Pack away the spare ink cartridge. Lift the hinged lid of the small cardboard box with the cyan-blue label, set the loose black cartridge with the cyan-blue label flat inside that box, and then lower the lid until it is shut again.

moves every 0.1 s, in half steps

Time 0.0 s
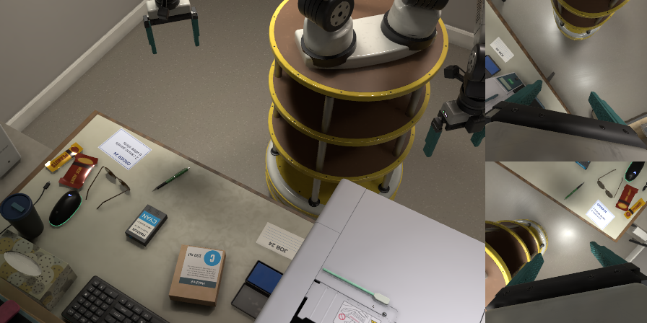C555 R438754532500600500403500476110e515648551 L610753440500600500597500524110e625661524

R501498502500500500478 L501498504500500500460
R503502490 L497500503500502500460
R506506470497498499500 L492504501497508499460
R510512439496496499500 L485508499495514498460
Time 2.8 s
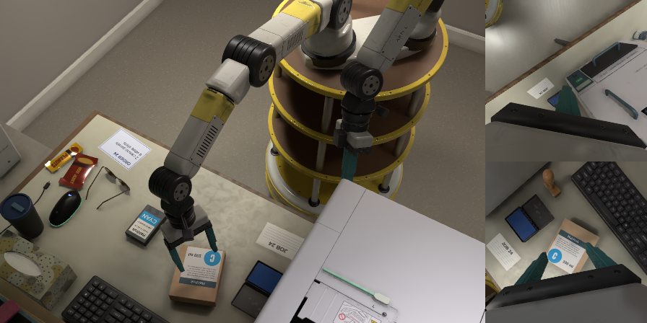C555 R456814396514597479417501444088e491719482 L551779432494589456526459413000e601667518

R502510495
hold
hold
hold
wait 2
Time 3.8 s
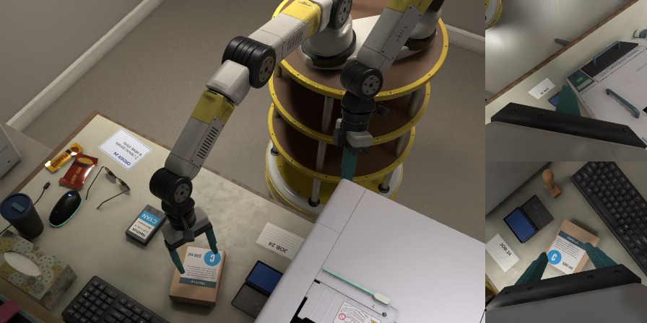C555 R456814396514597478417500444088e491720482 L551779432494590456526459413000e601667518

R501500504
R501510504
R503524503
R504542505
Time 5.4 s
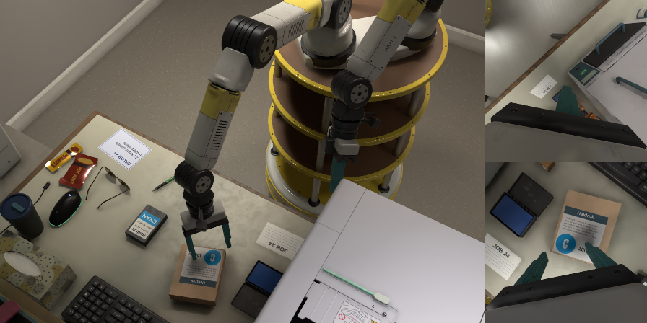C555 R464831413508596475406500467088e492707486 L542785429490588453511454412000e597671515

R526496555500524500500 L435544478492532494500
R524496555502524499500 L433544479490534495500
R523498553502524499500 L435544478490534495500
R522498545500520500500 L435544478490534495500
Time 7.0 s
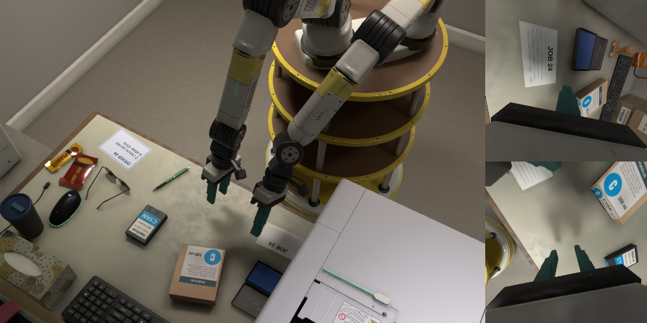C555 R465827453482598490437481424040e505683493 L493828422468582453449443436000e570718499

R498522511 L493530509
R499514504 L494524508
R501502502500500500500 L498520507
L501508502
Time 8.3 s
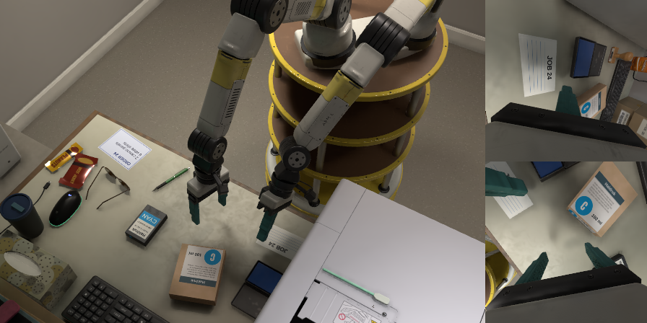C555 R460822433496599486427488433088e497689493 L498827418468582452449443436000e573718497

R487494379492516477500 L527472482
R487498379493514479500 L518482491
R490506387491514480500
R491516403492514484500 L503496501
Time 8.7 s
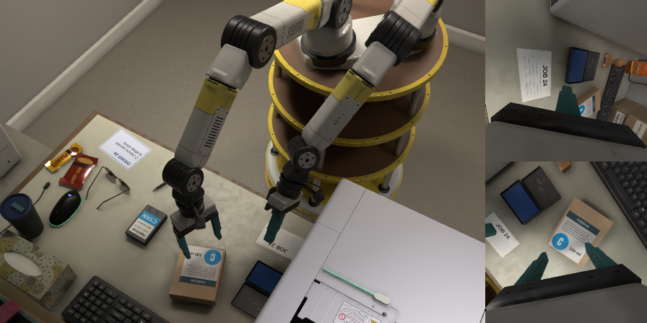C555 R458822407511598481419498442088e491711485 L502823415468582452449443436000e578715495

R494532441494508489500
R500544475
R498538494
R502526499
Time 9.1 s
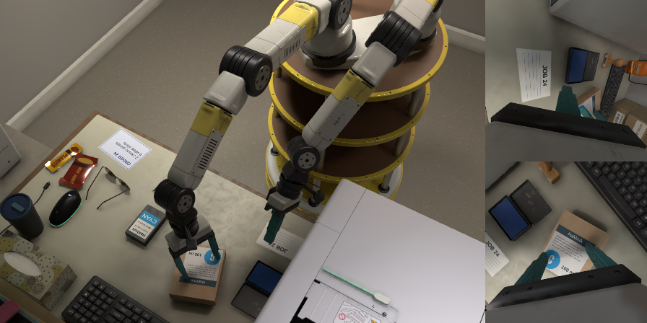C555 R457830398515597479417501445088e489727481 L502823415468582453449443436000e578715495

R501512502
hold
hold
R505506507
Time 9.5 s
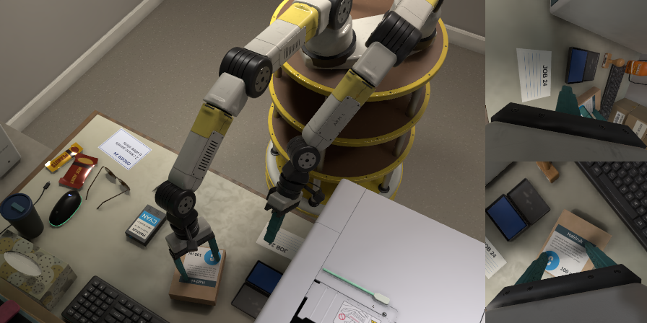C555 R457831398514597478417500445087e489728481 L502823415468582453449443436000e578716495

R507506513500502500500
R512506523500508500500
R519508536500514500500
R525508546500518500500
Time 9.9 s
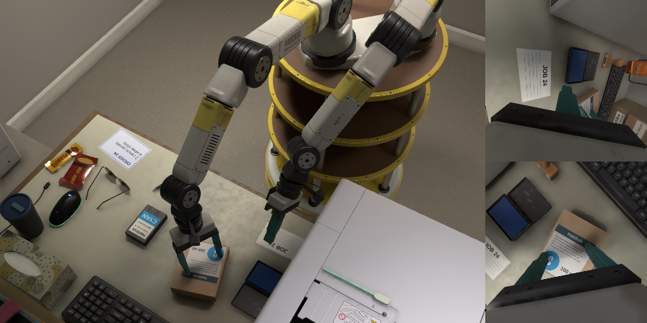C555 R459831403513596477413500451087e489721483 L502823415468582453449443436000e578716495

R528508554502522499500
R529508558502524499500
R530508560502524499500
R530508560502524499500
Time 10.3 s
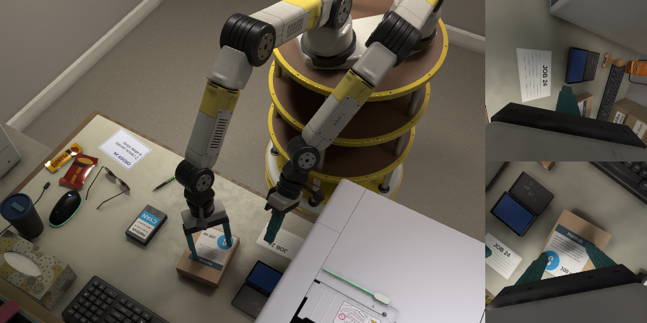C555 R464831413509596475405500467088e491707487 L502823415468582453449443436000e578716495

R527508558502524499500
R528508560502526499500
R528506560502524499500
R527506552502520499500
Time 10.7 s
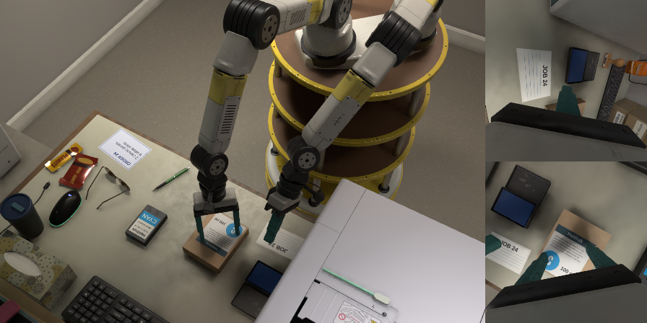C555 R469831424504596473401500485088e493697490 L502823415468582453449443436000e578716495

R521504541502516499500
R514490527502510499500
R506474517503500501460
R497470522507484508460
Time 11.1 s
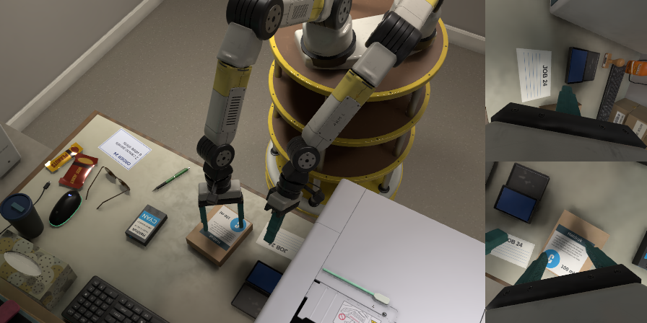C555 R471828429502597474401499488088e496692492 L502823415468582453449443436000e578716495

R491478541512468515460 L501498504
R487488560514452521460 L493504511
R486498573518440526479 L481512519
R482502576519436529500 L468522528
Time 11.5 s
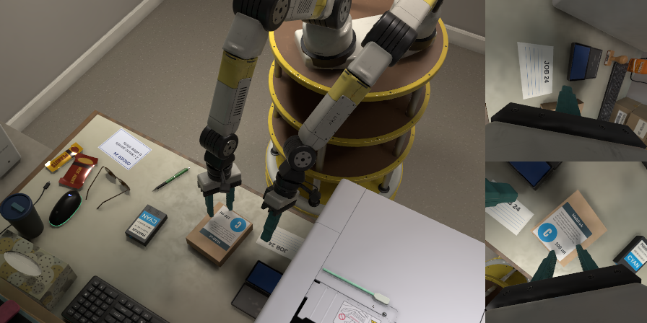C555 R468826442493599485414486451047e499686494 L499825417468582453449443436000e576716496

R483502572518440527500 L461528533
R487504558514452523500 L465528532
R491510541510464518500 L476526521
R496518525506480511500 L486524514
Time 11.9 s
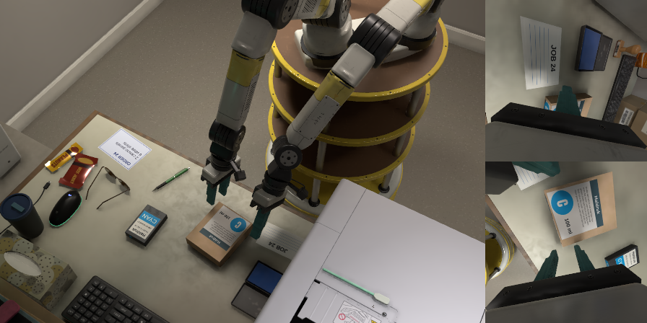C555 R465828453482598490438481424040e504684493 L492832422468582453449443436000e568721499

R500522511 L491522512
R501514504 L496510508
hold
hold
R501498502
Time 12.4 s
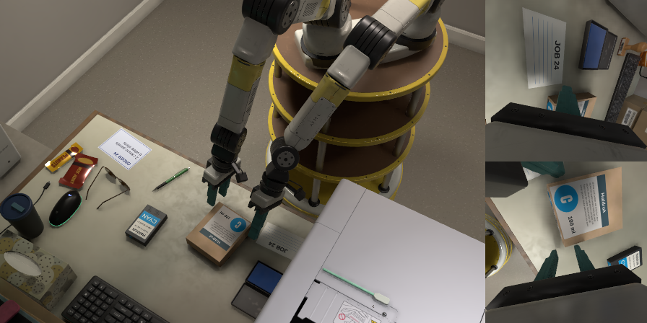C555 R464831453482598490438481424040e504686491 L491834423468582453449443436000e566723500

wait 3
R502498499
hold
L501498502
hold
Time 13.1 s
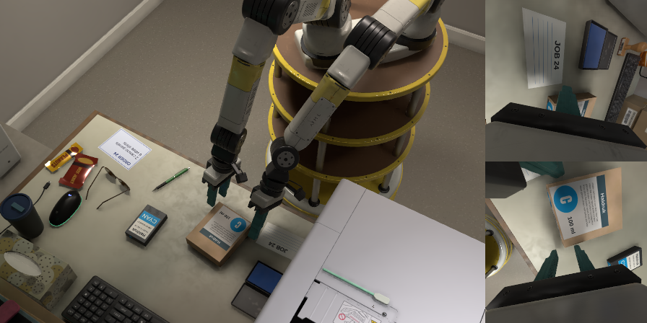C555 R465831453482598490438481424040e505686491 L491834423468582453449443436000e566723500

hold
R503498503 L500498506
R506500504 L500498511
R505502502 L499498509
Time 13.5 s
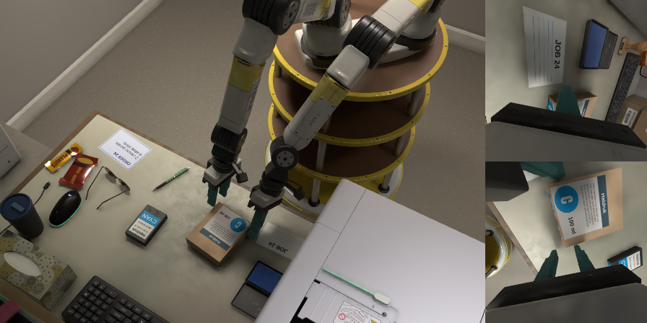C555 R465831453482598490438481424040e505686491 L491834424468582453449443436000e565722501

R503504501 L499498504
R501506502
R501508504 L499498504
R501516504
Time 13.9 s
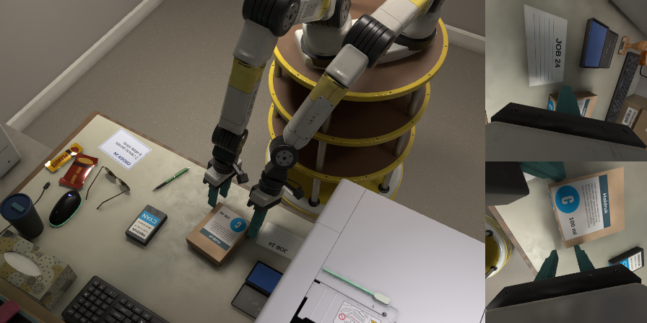C555 R465832453482598489438480424040e505687490 L490834424468582453449443436000e565722501

R504524505 L498498505
R505532507 L496498506
R505538507 L494500506
R508540506 L496500506
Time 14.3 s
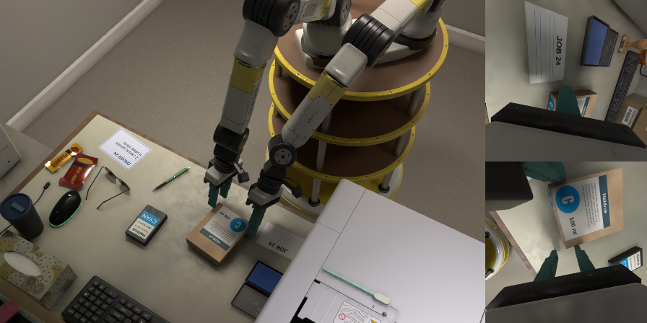C555 R465833453480597487438477425040e504687490 L490834425468582452449443436000e564723501

R513540502 L494500506e503504497
R518538498 L494500506500502500500
R523538494
R526538491 L493500509
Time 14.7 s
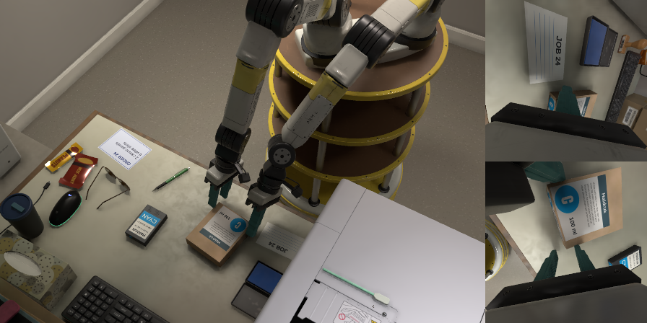C555 R465833453479597487437476426040e506688489 L490834425468582452449443436000e565723501

R529538487
R531538487
R533538486 L491500510
hold
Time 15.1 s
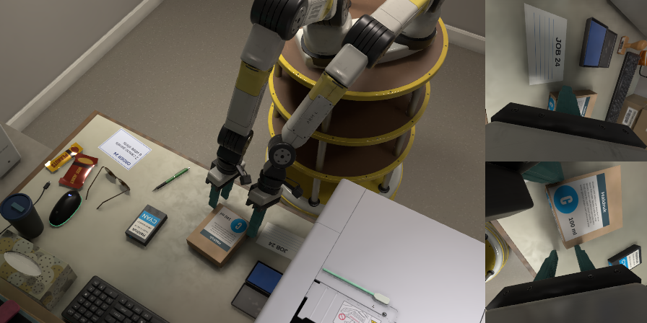C555 R466833452477597487436476427042e509688487 L490834424469582452449443436000e564723501

hold
R532538495
hold
L489500512
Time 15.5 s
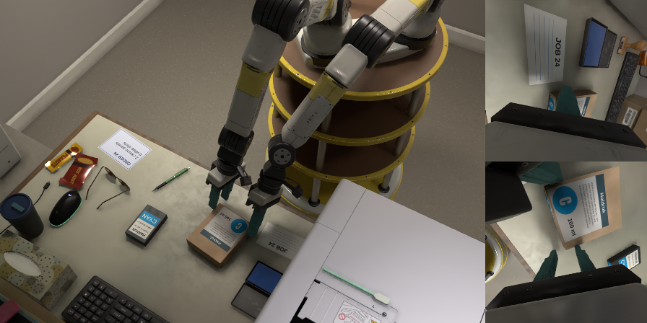C555 R466833452477596487436475427042e509688487 L490834424469582452449443436000e564723501

R529540498 L491502512
R528544501 L493502511
R525546504 L494502508
R524546507 L496502508
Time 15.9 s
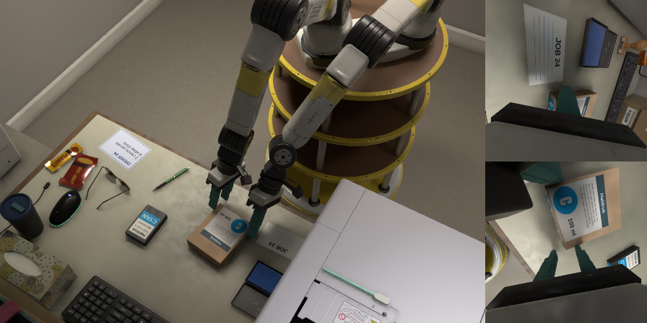C555 R466833452477596486437474427042e509688487 L490834424468582452449442436000e565723500

R518536504
R513524502 L498500507
R509512501
R506504498 L498500507
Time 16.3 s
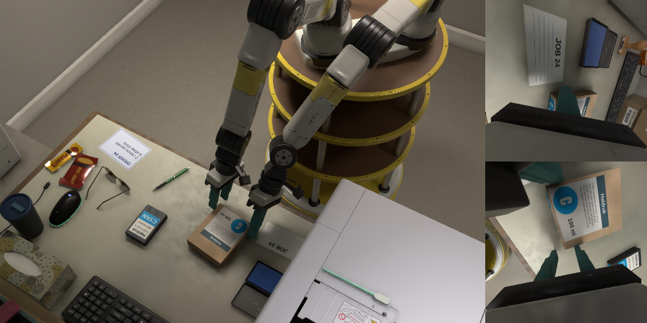C555 R466833452479597488437477425040e507688488 L490834424468582452449443436000e565723500

R506498498
R503492497
R503488497
R504484499
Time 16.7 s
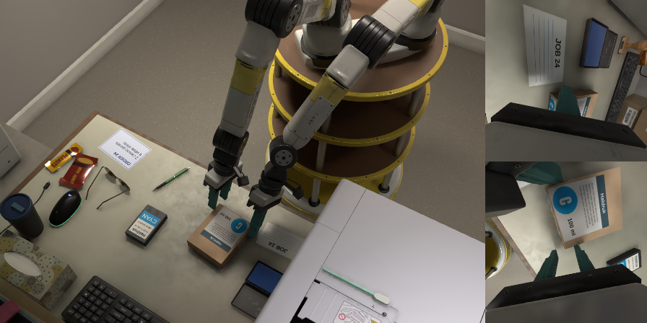C555 R465831451481598490438480424040e506687489 L490834424468582452449443436000e565723500

R504484501e505494502 L498498507
R504484501
hold
hold
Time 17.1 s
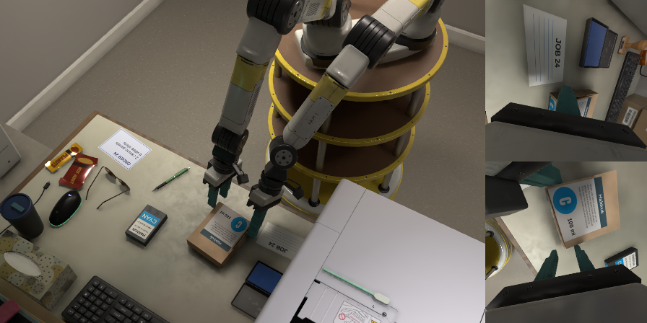C555 R465829451481598490438480424040e507685490 L490834424468582452449443436000e565723500

hold
R498496505 L508494499
R491494510499500498460 L519486493500500500540
R491492512495506498500 L528462494500500500540
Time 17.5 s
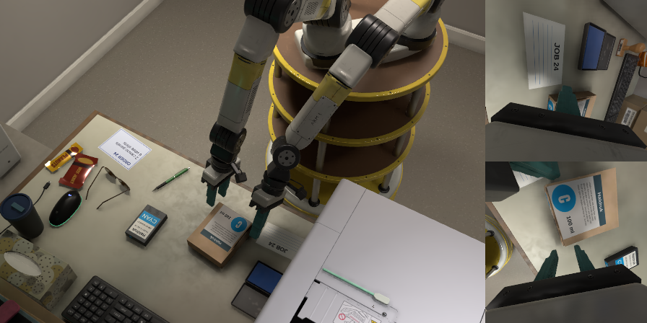C555 R464829452482598490437481425040e506685491 L493832423468582453449443436000e567721500

R500492511490516497500 L529438505500500500540
R513490508483528495500 L534412513500500500540
R524490507476538492500 L541398519500500500540
R529488505471544489500 L546390522500500500540
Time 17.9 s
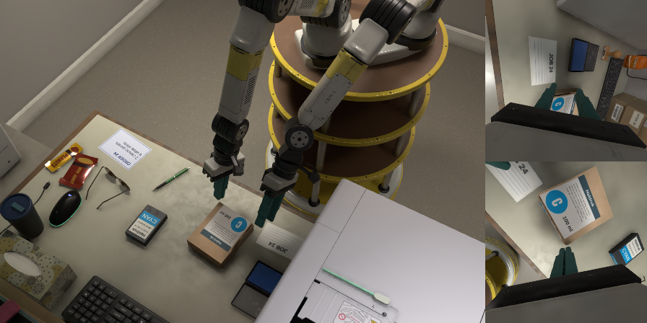C555 R467827453483596480421475445000e502682496 L500813425468582452449442436056e573704502

R529486505469548490500 L551394524500500500540
R531488504469548490500 L561400529500500500540
R530490502469548490500 L571408534502500499524
R529494498468548488500 L582418539
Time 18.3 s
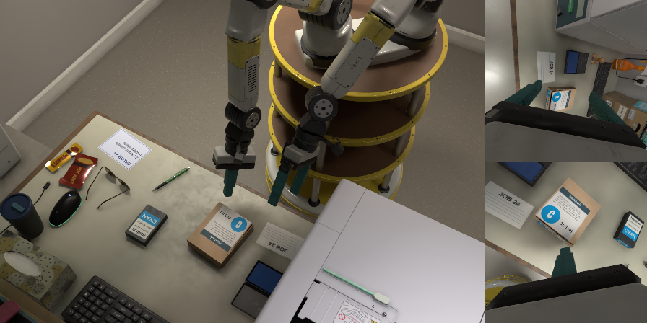C555 R474825454480591464405473484000e496679503 L514792432467582452449442436110e586683509

R528498494468548488500 L591428540
R526504491468548488500 L591432542
R525510487469548490500 L594436543
R524514483469548490500e462552488 L594436543
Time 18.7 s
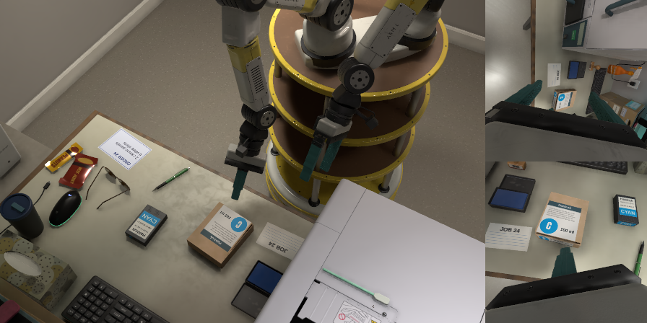C555 R479827451472584453405482525000e488684506 L534777440467582452449442436110e602666519

R522516479469548490500e464560481 L596436542
R519518481471544489500 L594438543
R519516483474538492500 L589440541
R513510489481528494500 L568454531
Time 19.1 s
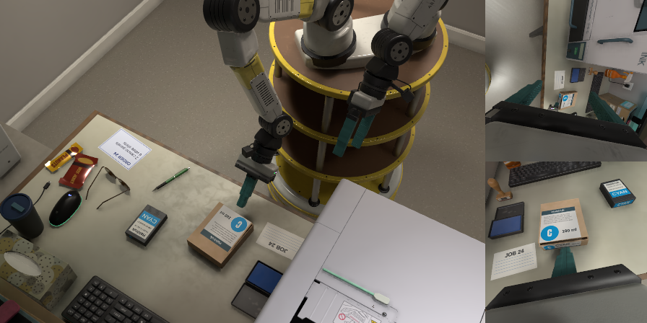C555 R483831446462576447417497556000e482696501 L553764449468581452449442436110e622656531

R509506495488518496500 L546470522
R504502499 L524486513
R504500501498502501500 L508494506
hold
